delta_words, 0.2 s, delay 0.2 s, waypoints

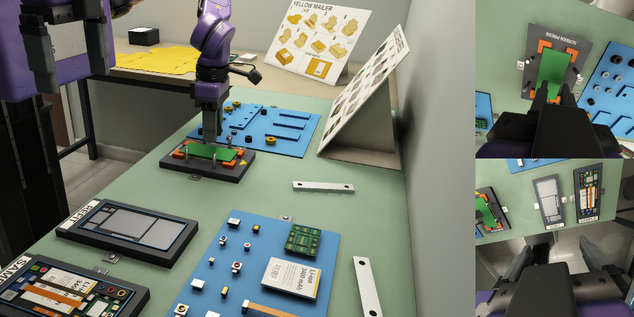R -221 151 533, 0 100 0, -34 0 -94, 94. L -43 346 789, 1 100 0, 24 0 97, 28. Base. Camera 411, 2 46 89, 100 -4 0

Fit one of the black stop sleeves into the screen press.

R right 1 away 1 L right 66 up 10 away 78 ccw 41 tipleft 1 B500500500
